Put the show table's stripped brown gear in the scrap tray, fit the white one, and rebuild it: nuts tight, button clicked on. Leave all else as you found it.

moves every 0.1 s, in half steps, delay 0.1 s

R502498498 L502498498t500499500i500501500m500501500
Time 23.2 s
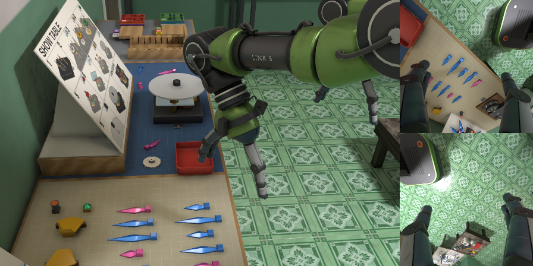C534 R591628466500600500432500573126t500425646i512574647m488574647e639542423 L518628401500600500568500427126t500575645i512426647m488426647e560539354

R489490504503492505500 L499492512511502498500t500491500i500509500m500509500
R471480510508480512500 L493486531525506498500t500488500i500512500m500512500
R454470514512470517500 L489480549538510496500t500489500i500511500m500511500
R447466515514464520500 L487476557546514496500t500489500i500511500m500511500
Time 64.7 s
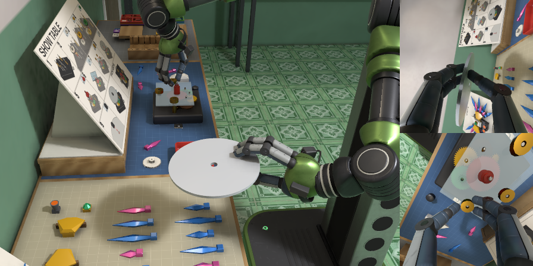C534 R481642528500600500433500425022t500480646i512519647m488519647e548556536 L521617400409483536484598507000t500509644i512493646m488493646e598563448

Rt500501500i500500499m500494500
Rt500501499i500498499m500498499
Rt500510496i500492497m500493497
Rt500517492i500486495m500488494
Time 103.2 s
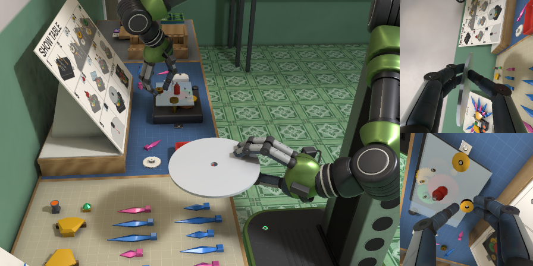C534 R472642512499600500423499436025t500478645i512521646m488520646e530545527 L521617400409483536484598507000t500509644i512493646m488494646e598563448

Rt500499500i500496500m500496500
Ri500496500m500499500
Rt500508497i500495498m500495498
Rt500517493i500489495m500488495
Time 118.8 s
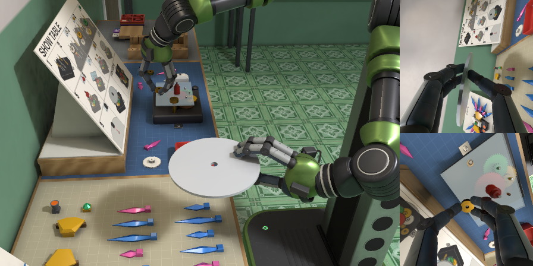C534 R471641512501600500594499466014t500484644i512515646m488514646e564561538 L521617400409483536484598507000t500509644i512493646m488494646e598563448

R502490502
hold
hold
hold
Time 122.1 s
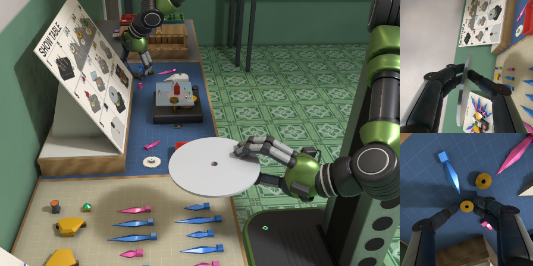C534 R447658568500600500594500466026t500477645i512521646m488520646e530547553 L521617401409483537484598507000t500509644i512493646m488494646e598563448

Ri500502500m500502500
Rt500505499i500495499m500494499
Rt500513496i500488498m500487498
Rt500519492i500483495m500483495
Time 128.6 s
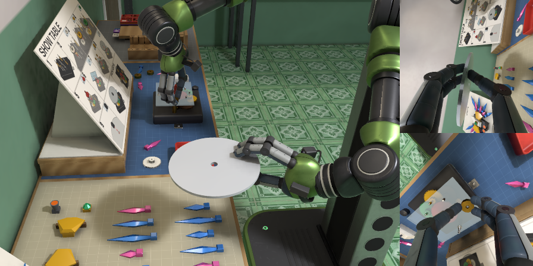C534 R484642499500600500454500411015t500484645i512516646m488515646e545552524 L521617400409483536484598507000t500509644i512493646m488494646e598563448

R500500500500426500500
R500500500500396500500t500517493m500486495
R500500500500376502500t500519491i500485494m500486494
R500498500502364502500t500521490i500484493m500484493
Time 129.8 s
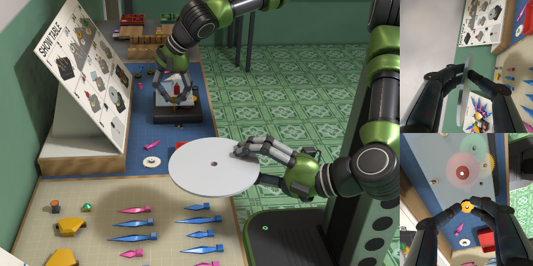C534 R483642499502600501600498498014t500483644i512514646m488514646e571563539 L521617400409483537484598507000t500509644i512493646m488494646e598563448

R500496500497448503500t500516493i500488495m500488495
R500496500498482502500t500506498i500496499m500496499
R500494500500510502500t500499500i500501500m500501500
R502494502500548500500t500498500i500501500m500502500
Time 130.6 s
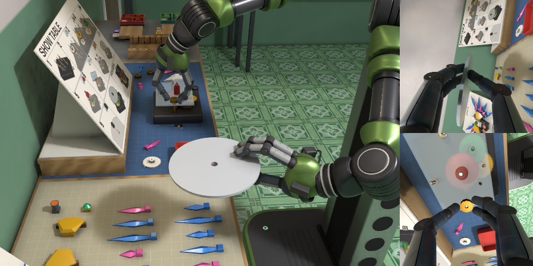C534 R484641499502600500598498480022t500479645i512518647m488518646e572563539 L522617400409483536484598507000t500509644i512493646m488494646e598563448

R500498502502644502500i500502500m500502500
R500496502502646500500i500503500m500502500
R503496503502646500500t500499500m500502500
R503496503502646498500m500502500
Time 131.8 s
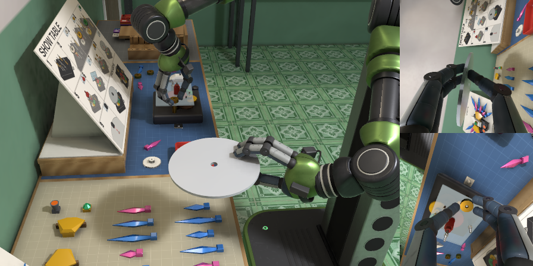C534 R484642499500600500420500440021t500480646i512518647m488518647e541550524 L521617400409483536484598507000t500509644i512493646m488494646e598563448

R502498500500492500500i500498500m500495500
R502500500500454500500t500501500m500499500
R500500500500420500500t500509496i500492497m500493497
R500500500500390500500t500518491i500485494m500487494
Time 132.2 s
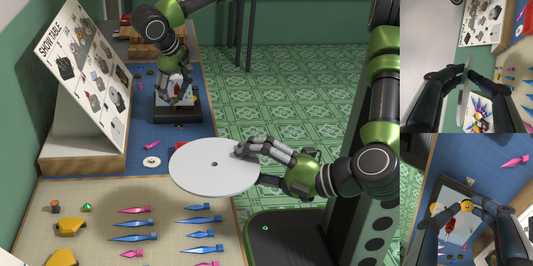C534 R484642499500600500425500434018t500482646i512517647m488516647e540550524 L522617400409483536484598507000t500509644i512493646m488494646e598563448

R500500502500370500500t500524488i500482492m500483493
R500498500500360500500t500523489m500485494
R500498500500356500500i500483493m500484493
R500498500500354502500
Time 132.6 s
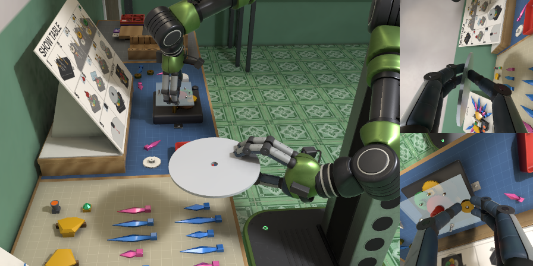C534 R484642499501600499488499401014t500484645i512515646m488515646e548554524 L522617400409483537484598507000t500509644i512493646m488494646e598563448

R500498500502354502500
R502498500502354502500
R502498498502354502500
R502498498500354502500
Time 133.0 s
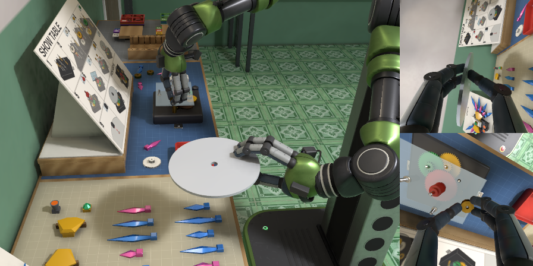C534 R483642499502600500565499424014t500484645i512515646m488515646e561560531 L521617400409483537484598507000t500509644i512493646m488494646e598563448

R502498498498356502500
R502498500497364503500
R502496500497380503500
R502496500499410506500
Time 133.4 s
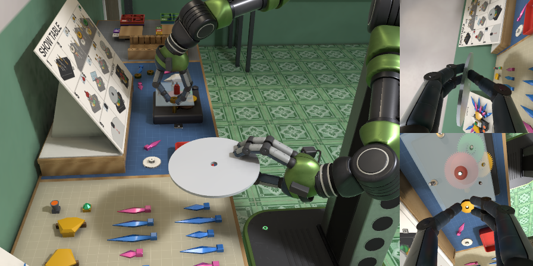C534 R483642499502600501600498495014t500484645i512515646m488515646e571563538 L521617400409483537484598507000t500509644i512493646m488494646e598563448

R500496500499442504500t500517493i500487496m500488496
R500494500497476503500t500506498i500496499m500496499
R502494502498508502500t500499500i500501500m500501500
R502494502498546500500t500498500i500501499m500502499
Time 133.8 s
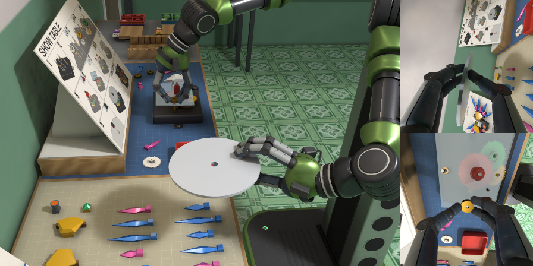C534 R483642498500600501597500526016t500483645i512516647m488516646e574563541 L522617400409483536484598507000t500509644i512493646m488494646e598563448

R502494502500580500500t500497499i500503499m500502499
R502494502500610500500t500497500i500503500m500503500
R502496502502628502500t500498500i500503500
R500496502502640502500t500498500
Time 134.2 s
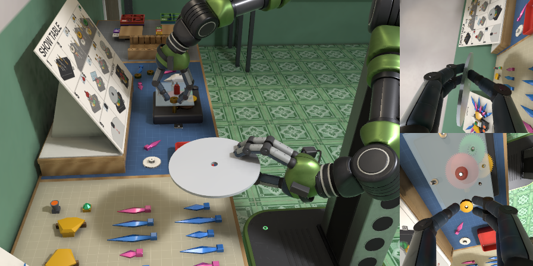C534 R484641499502600500598498480023t500479645i512519646m488519646e572563539 L522617400409483536484598507000t500509644i512493646m488494646e598563448

R500498502502644502500t500499500i500502500
R500498502502646500500m500502500
R502498502502646500500i500502500
R503496503502644498500
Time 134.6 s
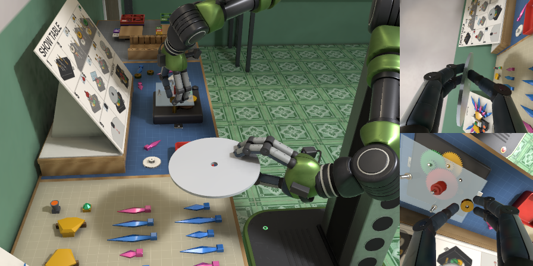C534 R483641499500600499552499415025t500478645i512521646m488520646e563560532 L521617400409483536484598507000t500509644i512493646m488494646e598563448

R504496501502644498500t500499500
R506498501500644498500
R506500501500644498500m500501500
R506502501501634496500
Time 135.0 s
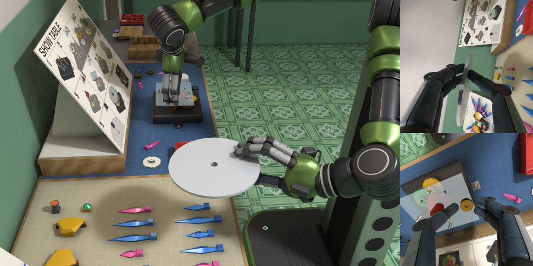C534 R483641499498600499472499404027t500477645i512522646m488521646e550555525 L521617400409483536484598507000t500509644i512493646m488494646e598563448

R504500501499620496500t500503500i500497500m500497500
R504500501499590496500t500504500i500496500m500496500
R503498503498560498500
R503498503500532498500t500504500i500496500m500496500
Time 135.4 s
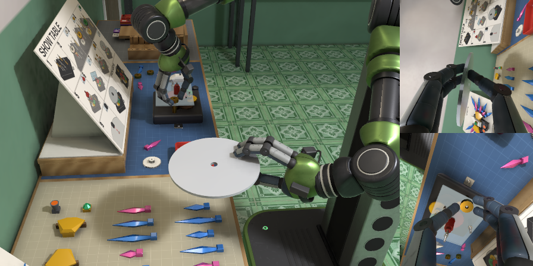C534 R484642499500600500420500440022t500480645i512519646m488519646e541551524 L521617400409483536484598507000t500509644i512493646m488494646e598563448

Rt500504500i500496500m500496500
Ri500496500m500496500
Rt500503499i500497499m500497499
Rt500512495i500491496m500491496
Rt500520490i500485493m500485493
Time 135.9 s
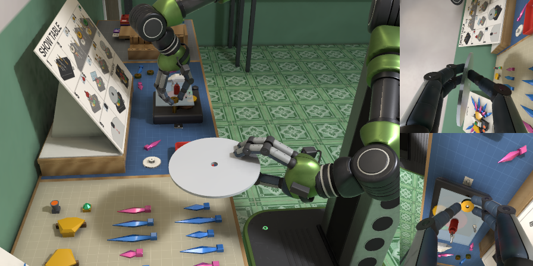C534 R484642499500600501415501448018t500482645i512517647m488517647e539550524 L522617400409483536484598507000t500509644i512493646m488494646e598563448

R502498500498496502500t500521489i500484493m500484493
R502498500498486502500i500483494m500484494
R500498500500464500500t500520491
R500498500500434500500t500519491
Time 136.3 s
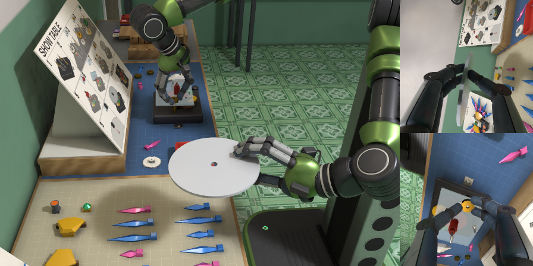C534 R484642499500600500416500446014t500484644i512516646m488515645e540550525 L521617400409483537484598507000t500509644i512493646m488494646e598563448

R500498500500402500500i500483493
R500498500500378500500
R500498500500364500500
R500498498502358500500
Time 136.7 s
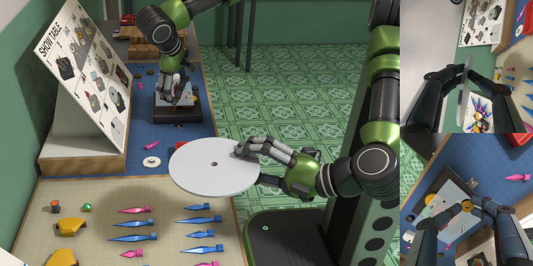C534 R484642499500600499450499414014t500484644i512515646m488514645e544552524 L521617400409483537484598507000t500509644i512493646m488494646e598563448

R502498498502354502500
R502498498502354502500
R502498500502354502500
R502498500502354502500
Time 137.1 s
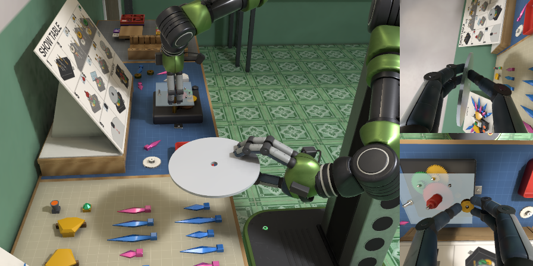C534 R483642499501600499519499402014t500484644i512515646m488514645e556558528 L521617400409483537484598507000t500509644i512493646m488494646e598563448

R504498501502354502500
R504498501500354502500
R504498501500360502500
R504498501499370504500
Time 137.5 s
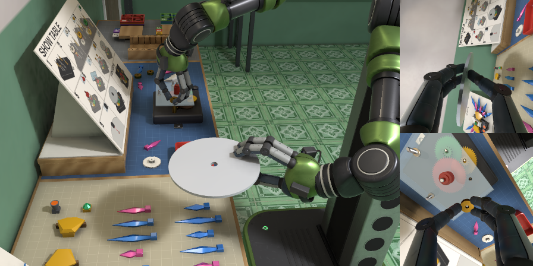C534 R483642498502600500585498448014t500483644i512515646m488514645e568562536 L521617400409483536484598507000t500509644i512493646m488494646e598563448

R502498500499394506500
R502498502499424504500
R502496502t500511496i500492497m500493497
R500496502498492502500t500499500i500499500m500499500
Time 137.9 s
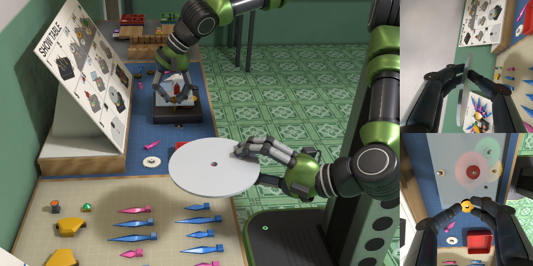C534 R483642498501600501598499520014t500484644i512515646m488514645e574563541 L521617400409483536484598507000t500509644i512493646m488494646e598563448

R502494502498528502500t500498500i500501500m500501500
R501494504500564500500t500497500i500502500m500502500
R502494502500596500500i500502500
R502496502500620500500i500502500
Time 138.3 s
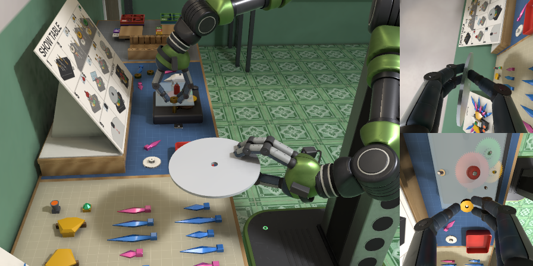C534 R483641498501600500599499512019t500480644i512517646m488516646e574563541 L522617400409483536484598507000t500509644i512493646m488494646e598563448

R500498502502634502500m500501500
R500498502502642502500
R500496502502644502500
R502496502502646500500i500502500m500502500
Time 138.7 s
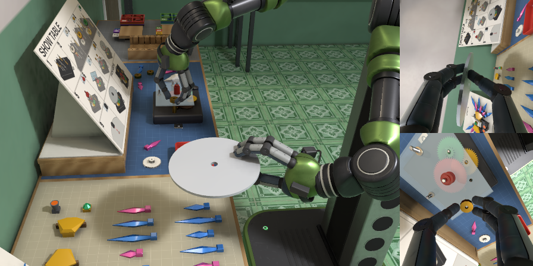C534 R483641499501600499582499443021t500479644i512519646m488518646e567562535 L521617400409483536484598507000t500509644i512493646m488494646e598563448

R502496502502646500500m500502500
R503498503502644498500t500499500m500502500
R503498503502644498500t500499501i500501500m500502500
R506500501501644496500t500498501i500501500
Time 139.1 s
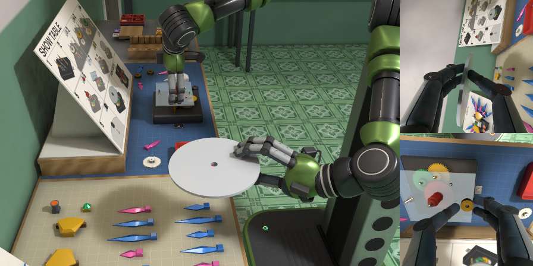C534 R483641499499600499523499403023t500479644i512520646m488519646e555557527 L521617400409483536484598507000t500509644i512493646m488494646e598563448

R506500501500640498500m500502501
R506502501498628498500
R504500501498606498500t500504500i500496500m500496500
R504500501498576498500m500495500
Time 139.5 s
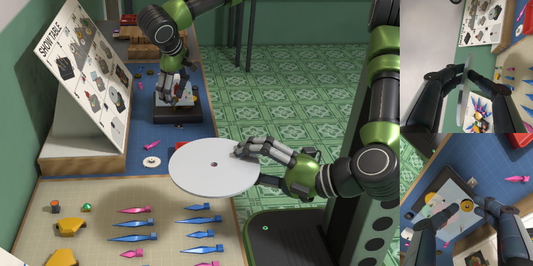C534 R484641499499600500438499422026t500478645i512521646m488522647e543552524 L521617400409483536484598507000t500509644i512493646m488494646e598563448

R502498500498540498500t500504500m500495500
R504500501498508498500t500504500i500496500m500495500
R502500500498472498500t500499500i500501500m500495500
R500500500500436500500t500503499i500498500m500497499
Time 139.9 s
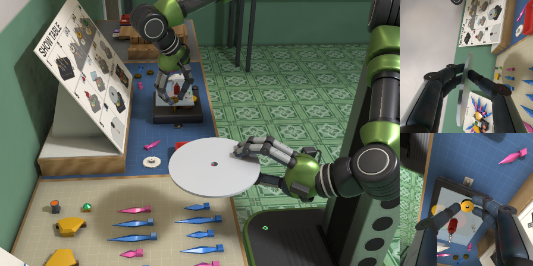C534 R484642499500600500416500445019t500481645i512518646m488517647e540550524 L521617400409483536484598507000t500509644i512493646m488494646e598563448

R500500500500404500500t500512495i500491497m500491496
R502500500500378500500t500521491i500485494m500486494
R502498500500364500500t500523489i500484493m500485493
R502498500500356500500i500485494m500485494
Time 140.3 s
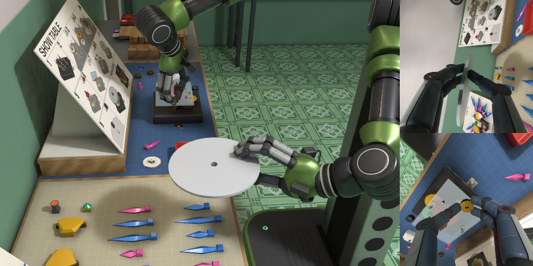C534 R483642499500600499449500414015t500483645i512516646m488514646e544552523 L521617400409483537484598507000t500509644i512493646m488494646e598563448

R502498500502354500500
R502496500502354502500
R504496501502354502500
R504498501500354502500
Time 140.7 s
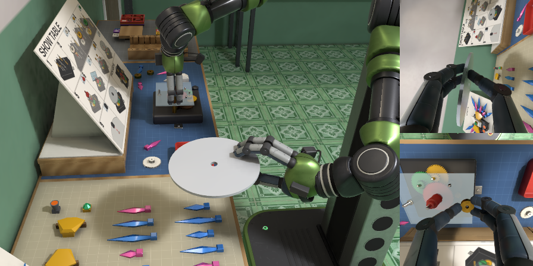C534 R483642499501600499529499404014t500484644i512515646m488513646e556558528 L521617400409483537484598507000t500509644i512493646m488494646e598563448

R504498501500352502500
R504498501500352502500
R504496501499360504500
R504496501499372504500
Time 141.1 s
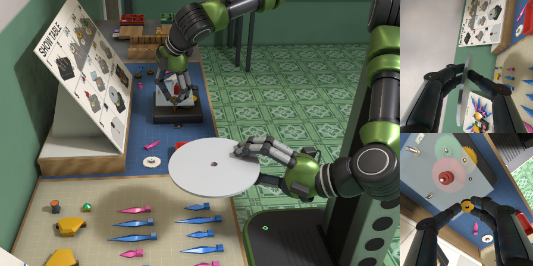C534 R483642498502600500590498457014t500484644i512515646m488513646e568562536 L521617400409483537484598507000t500509644i512493646m488494646e598563448

R502496502499394506500
R502496502499424506500
Rt500511496i500492497m500493497
R502494502500492502500t500499500i500499500m500499500
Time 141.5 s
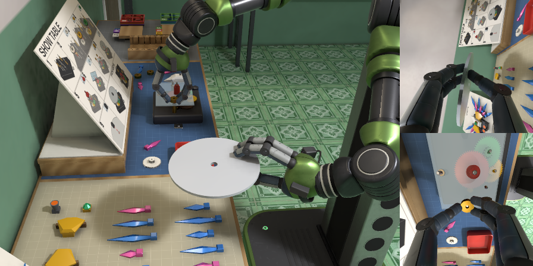C534 R483642498501600501598499520014t500484644i512516646m488513646e574563541 L521617400409483536484598507000t500509644i512493646m488494646e598563448

R501492504500528500500t500498500i500501500m500501500
R501492504500564500500t500498500i500502500m500502500
R499494504500596500500t500498500i500503500m500503500
R502496502500620502500i500503500
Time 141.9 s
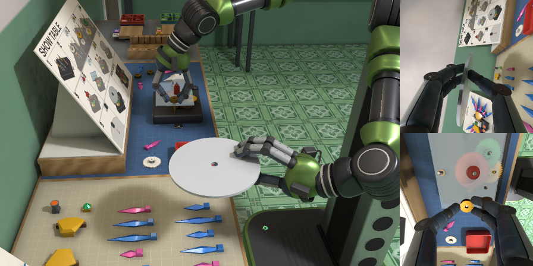C534 R483641498501600500599499512019t500480645i512517646m488516646e574563541 L522617400409483536484598507000t500509644i512493646m488494646e598563448

R500496502500634502500
R500496502502642502500
R500496502502644502500
R502498502502646500500t500501500m500502500
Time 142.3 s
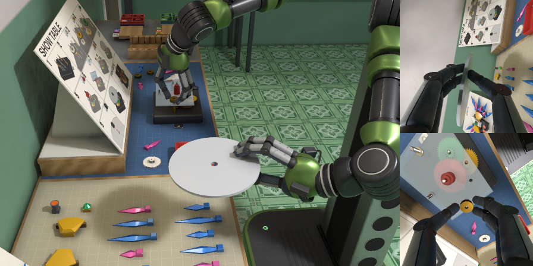C534 R484641499501600499582499443023t500479645i512520646m488518646e567562535 L522617400409483537484598507000t500509644i512493646m488494646e598563448

R502498500502646500500
R504498501502646498500
R503498503502644498500t500499500i500501500m500502500
R503498503501644496500t500498500i500502500m500502500
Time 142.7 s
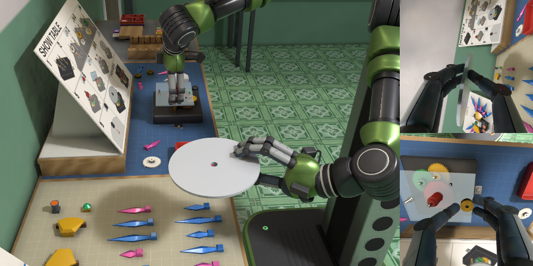C534 R483641499499600499513499401023t500480645i512520646m488519646e555557527 L521617400409483536484598507000t500509644i512493646m488494646e598563448

R506500501499638496500
R506500501499628496500
R506500501498606498500t500503500i500496500m500496500
R504500501500576498500
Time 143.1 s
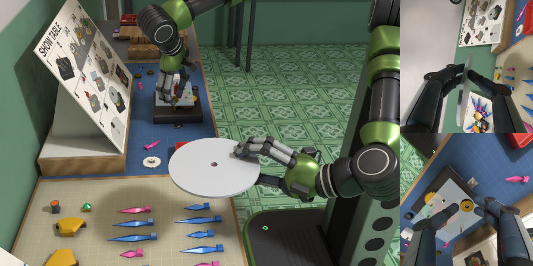C534 R484641499499600500438499422026t500478645i512521646m488521646e543552524 L521617400409483536484598507000t500509644i512493646m488494646e598563448

R504498501500546498500m500496500
Rt500503500i500496500m500495500
R502498500498508500500t500503500i500501500
Rt500503501m500501500
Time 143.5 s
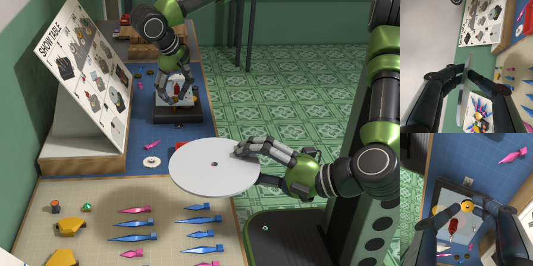C534 R484641499500600501415500448019t500481645i512518646m488517647e540550524 L521617400409483536484598507000t500509644i512493646m488494646e598563448

Rt500503499i500497499m500496498
Rt500511495i500490497m500490496
R502500502500498500500t500515493i500487496m500486495
R502500502500490500500
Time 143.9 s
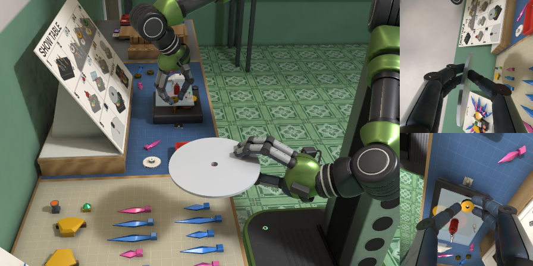C534 R484641499500600500414500448016t500483645i512517646m488516646e540550525 L522617400409483536484598507000t500509644i512493646m488494646e598563448

R500500502500476500500t500514494i500488496m500486495
R500500502500448500500
R500500502500420500500
R500500500500390500500t500517493i500487496m500486495
